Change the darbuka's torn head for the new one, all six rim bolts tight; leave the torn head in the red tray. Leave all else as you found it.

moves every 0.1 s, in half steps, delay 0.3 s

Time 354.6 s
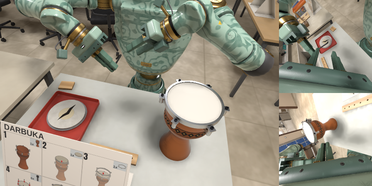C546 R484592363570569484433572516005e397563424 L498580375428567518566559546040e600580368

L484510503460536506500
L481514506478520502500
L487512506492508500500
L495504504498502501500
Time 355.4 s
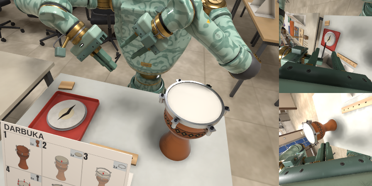C546 R484590362569570484432571516005e398561424 L493582376431571516569571484040e591584366

L463532517498502501500
L461536516496504499500
L466530512
L478522509
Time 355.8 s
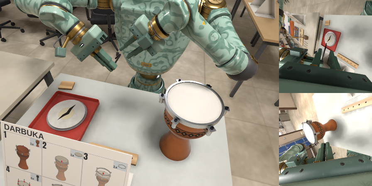C546 R484590362569570484432571516005e398561424 L490585377431571515569571483025e589585366

L489510505
L496502501498500501475
hold
L501500502
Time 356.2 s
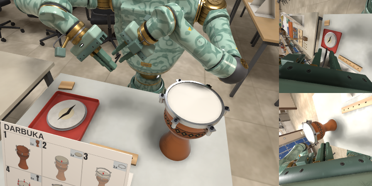C546 R484590362569570484432571516005e398561424 L484591379432571515569570481025e583589367

hold
hold
hold
R501498502500500500526
hold
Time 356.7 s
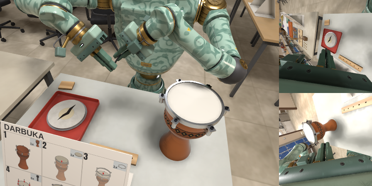C546 R484590362569570484432571516005e398561424 L484591379432571515569570480004e583589367

hold
hold
R490490503
R475474507
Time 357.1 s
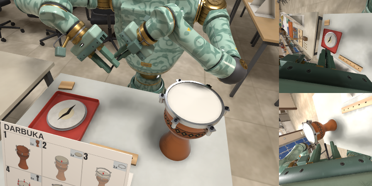C546 R484590362569570483432571516031e398561424 L484591379432571515569570480004e583589367

R455476511492498500500
R439500512479494498500
R448546507464492498500 L512498492503496495500
R479588498449490498500e470568553 L534496473506490486500
R521612494441490499540e484574536 L563496452510480470500
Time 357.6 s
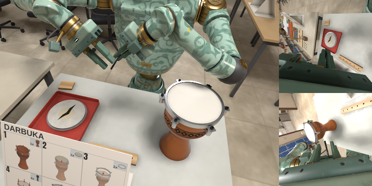C546 R479587363569570482432571514031e395560427 L484591379432571515569570480004e583589367

R552610493438492502540 L589496434514468450500
R570594496441494505540 L598494429514458442500
R581574499445494506540e522580483 L596492429510456443500
R589562503447494505531e539612482 L591492435507456446500
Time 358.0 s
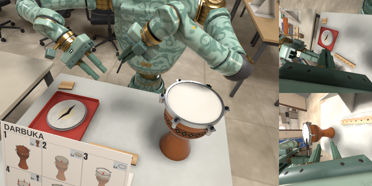C546 R474602363572560466433572486039e389573438 L490590374438578513577563488004e587583366

R594558501446498508500e556642492 L589492436503456449500
R596558498445502510500e576656502 L586490439500456450500
R602560499443504511500e599662516 L572490449496464457500
R606564497441506513500e619658535 L554492463495472468500
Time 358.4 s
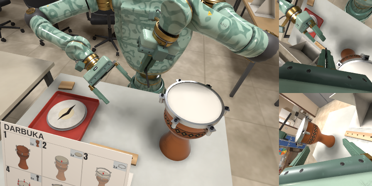C546 R490619362572546448432557455110e394591435 L510589360470595506594529519004e593562366

R606566499441510518500e639648552 L531496478497484482500
R606566499441512520500
R599562504456510513500
R589556505475506507500
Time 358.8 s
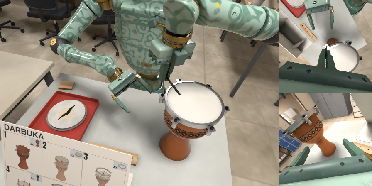C546 R511631362569527433427529438110e412622437 L524588349497600501590502543004e594549368

R570544504489504503500
R549530502
R526516503
hold
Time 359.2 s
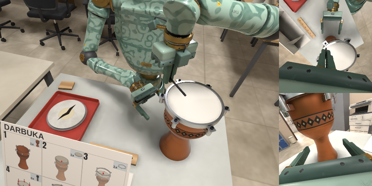C546 R530644361562511422422501438110e440642448 L526588348500600500589500545004e593548368

R502500499
hold
hold
R511500486
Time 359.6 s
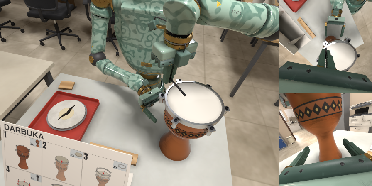C546 R537648362561510421421500439110e448644451 L526588348500600500589500545004e593548368

R524502468
R540506446
R553508432
R551506434
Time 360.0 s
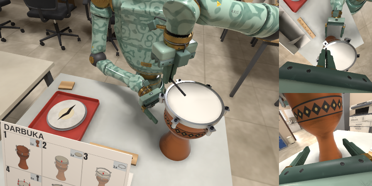C546 R538648360561510422421500438110e449644450 L526588348500600500589500545004e593548368

R543506448
R531504464
R522502475502500499500
R511502486
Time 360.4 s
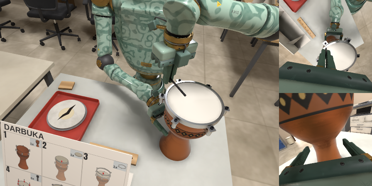C546 R549650345561510422421500438110e463641438 L526588348500600500589500545004e593548368

R505500496500500500460
R501498502500500500460
R501500502501500502460
R498500501500500500490
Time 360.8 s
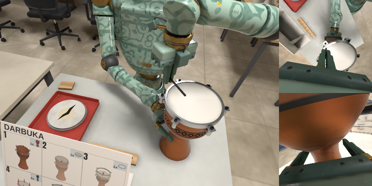C546 R552651341561510422421500438107e467640435 L526588348500600500589500545004e593548368

R498500501500500500490
R498500501500500500490
hold
hold
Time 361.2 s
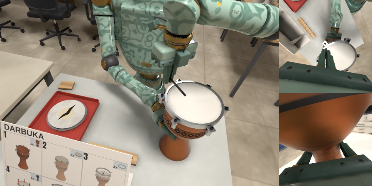C546 R552650342561510422421500438082e468640435 L526588348500600500589500545004e593548368

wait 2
L499522498
L499544496
L499552496
L498542499
L499526502
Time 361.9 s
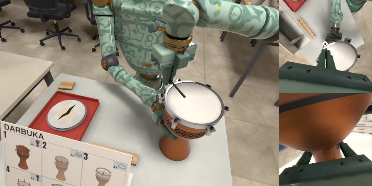C546 R552650342561510422421500438082e468640435 L526591348500600500589500545004e593549368

hold
L500500500
hold
hold
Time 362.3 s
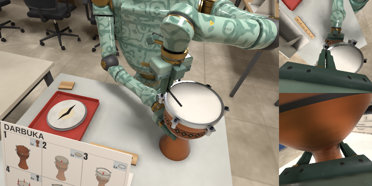C546 R552650342561510422421500438082e467640435 L525598347500600500589500545004e594556367

L496500501
L494500502
L494502502
L496502501
L498504501
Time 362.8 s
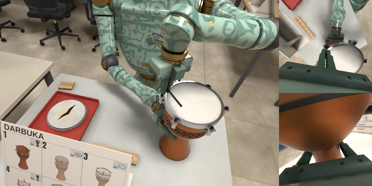C546 R552650342561510422421500438082e467640435 L525598347500600500589500545004e594556367

L500504500
L501504502
L501504502
L500504500
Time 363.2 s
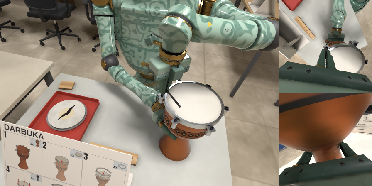C546 R552650342561510422421500438082e468640435 L525599347500600500589500545004e593556367

L500504500
hold
L499504502
L498504501
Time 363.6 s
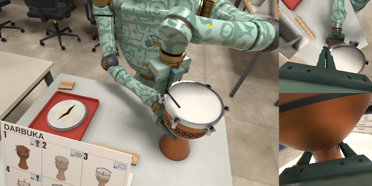C546 R552650342561510422421500438082e467640435 L525600347500600500589500545004e593557366

L500500500
hold
hold
hold
hold
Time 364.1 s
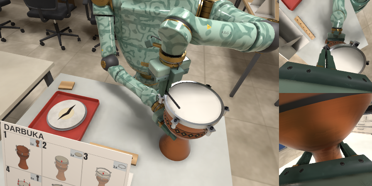C546 R552650342561510422421500438082e468640435 L525601347500600500589500545004e593557366

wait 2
L499498502498500499500
hold
L502498499
L504498499500502500500
L504500499
L500504500
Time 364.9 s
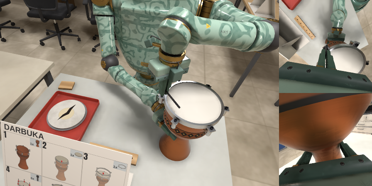C546 R552650342561510422421500438082e467640435 L525600347500600499589500545004e593557366

L500506500
L500506500
hold
hold
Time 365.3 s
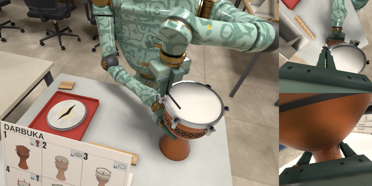C546 R552650342561510422421500438082e467640435 L525601347500600499589500545004e594557366

L496500501500526500500
L496500499500546500500
L496500499500536500500
L498500501500516500500
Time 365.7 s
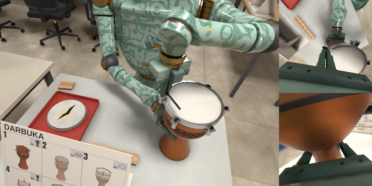C546 R552650342561510422421500438082e467640435 L525601347500600499590500543004e594558366

hold
hold
L498500501500516500500
L498500501500526500500
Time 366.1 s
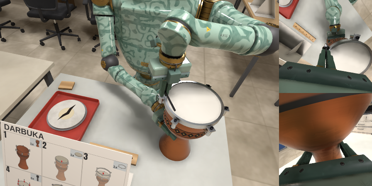C546 R552650342561510422421500438082e467640435 L525601347500600499597500524004e593560366

L498500501500522500500
hold
hold
L501500502501488498500
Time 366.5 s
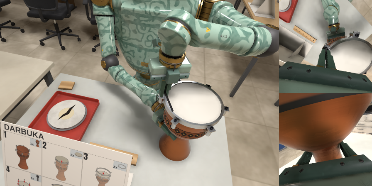C546 R552650342561510422421500439082e468640435 L525601347500600499599500515005e593561366

L502498501501474498500
L502492501500476500500
L502486501500484500500
L501488502
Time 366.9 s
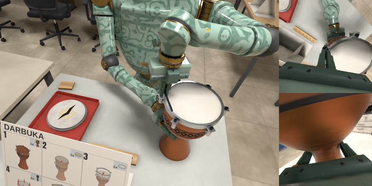C546 R552650342561510421421500439082e468640436 L525601347501600499598500519004e593561366

hold
hold
hold
hold
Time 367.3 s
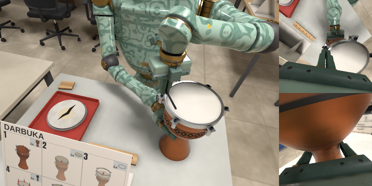C546 R552650342561510421421500439082e468640436 L525600347501600500596499528004e593558366

L504490493498478501500
L508484479498454501500
L517486459500426500500
L523492443500406500500
L525496432498396501500
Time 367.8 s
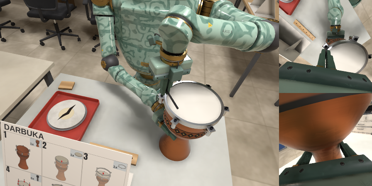C546 R552650342561510421421500439082e468640435 L526599346501600499593500538004e593557366

L527496429498394501500
L525500436498402501500
L522502448498414501500
L515510466498436499500
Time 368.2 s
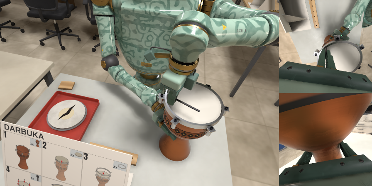C546 R552650342561510422421500439082e468640435 L531597332500600500540500592004e593550368

L506514486499456498500
L499512498500478500500
hold
hold
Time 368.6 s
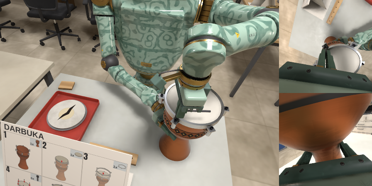C546 R552650342561510422421500439082e468640435 L534599324501600500495500600004e591549368

hold
L501502502
L503504503
L502506501
L501506502
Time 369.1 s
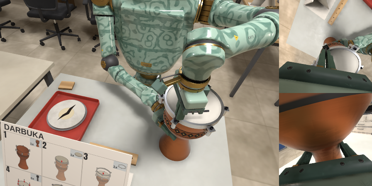C546 R552650342561510422421500438082e468640435 L534600324500600500489500599004e591549368

L500506500
L501506502
hold
hold
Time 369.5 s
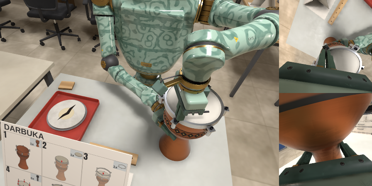C546 R552650342561510422421500439082e468640435 L534601324500600500489500599004e592550368

L500500500502520499500
L499496498502536499500
L499498498500528500500
L500504500
hold
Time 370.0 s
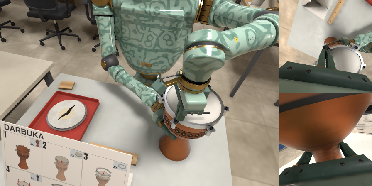C546 R552650342561510422421500439082e468640435 L534601324500600500498500600004e592550368

L500504500
hold
hold
L500498500500520500500
L500496500500536500500
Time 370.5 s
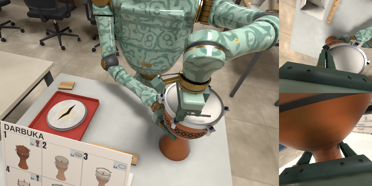C546 R552650342561510422421500439082e468640435 L534601324500600500506500600004e592551367

L500500500500528500500
L500506500
hold
hold
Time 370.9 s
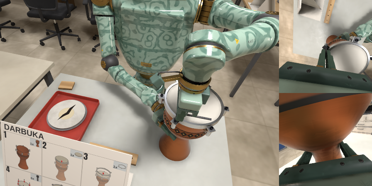C546 R552650342561510422421500439082e468640435 L534601324500600500522500598004e592552367

L500498500500520500500
L499496498500536500500
L499500498500528500500
L500504500
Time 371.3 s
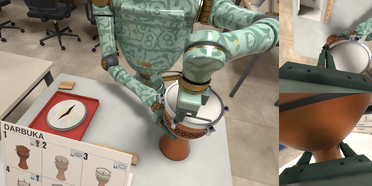C546 R552650342561510422421500439082e468640435 L534601323500600500525500597004e592553367

L500504500
L500504500
hold
hold
L500498500499518498500
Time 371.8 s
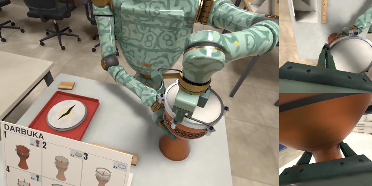C546 R552650342561510422421500439082e468640435 L534601323500600500540500592004e592554367

L500496500500536500500
L500500500500528500500
L500504500500510500500
L498506501
hold
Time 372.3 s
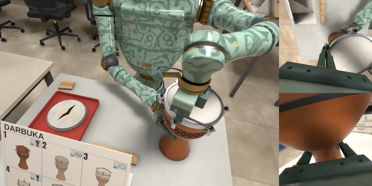C546 R552650342561510422421500439082e468640435 L534601323500600500551500586004e592555366

L501500502
hold
L501500502500504500500
L500500500500522500500
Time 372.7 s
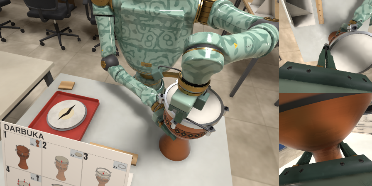C546 R552650342561510422421500438082e467640435 L534601323500600499555500583004e591556366

L498500499500538500500
L498500499500530500500
hold
L500500500
hold
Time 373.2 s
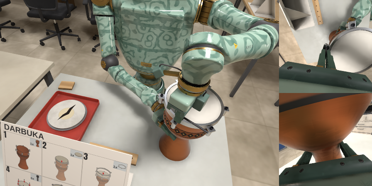C546 R552650342561510422421500439082e468640435 L534601323500600499566501575005e591557366

L500500500502500499500
L501500502502484499500
R501498502 L503498503500468500500
L504492505499472498500
L503486503499482498500
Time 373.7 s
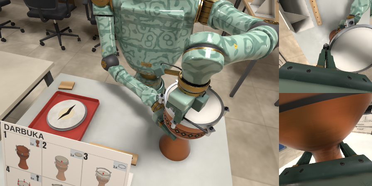C546 R552650342561510421421500439082e468640436 L534601323500600499569501572005e591558366

hold
L499494502
L499498502
hold
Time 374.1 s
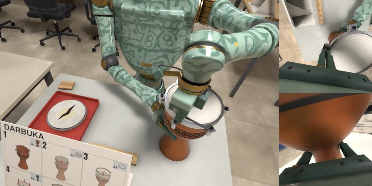C546 R552651342561510421421500439082e468640435 L534600323500600499555500583004e592555366

R501498502500500500528
hold
hold
hold
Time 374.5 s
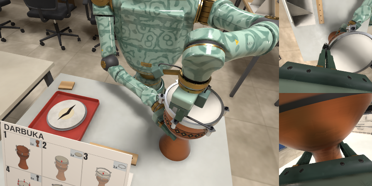C546 R552651342561510422421500439082e468640435 L534600323500600499554500584004e591555366

R497500503
R484498522
R463494544
R437486569
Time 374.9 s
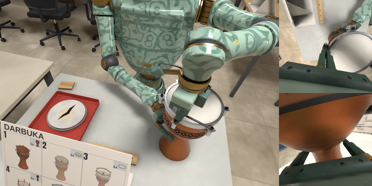C546 R552650342561510422421500439110e468640435 L534600323500600499554500584004e592555366

R416478582503498497500
R398468577522494489500
R389458561541490484500e338450490 L499494502
R384450543553490482500 L493478506
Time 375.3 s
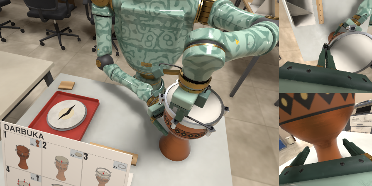C546 R545649350561511421421500439110e457642441 L534600323500600499554500584004e592555366

R382446531555492481500 L483462520501504504500
R380442524557494483500 L455462553503524516500
R379438520558496485500 L427476584505546530500
R384440518555498490500e386342495 L414490597503558537500
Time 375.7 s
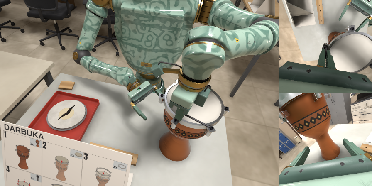C546 R523641364567523429425523438110e426634442 L534598324500600499554500584004e591554367

R392440516554500492500e411344508 L416498596499560540500
R398436510552502493500 L419502593496558541500
R404428502550504493500 L421500593492554542500
R410420498551506495500 L417500594488554543500
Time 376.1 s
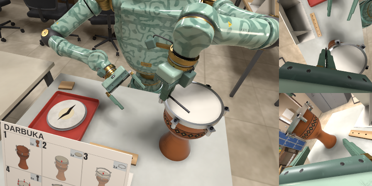C546 R499630369572542444431554451110e399605438 L521593338484599503574510566004e594555367

R412408493553508497500 L413498599483558547500
R422394490558508497500 L412498602480556550500
R442378486559508501500 L416498596477550549500
R476374484551508503500 L430496581479542540500
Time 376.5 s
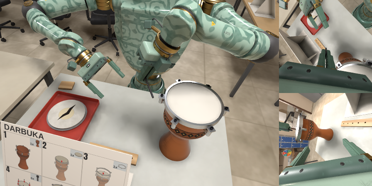C546 R479617370572556460433570477110e388581443 L504593357459591508587537532004e594567366

R516386483534506502500e528430441 L451496561482530530500
R541406484517502501500 L470498538487518520500
R543434489 L487500519
R530460495 L495498506
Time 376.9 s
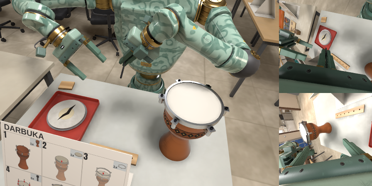C546 R466595367570569480432572510110e389567438 L488593376437576515576565493004e588582366

R512482498
hold
hold
hold
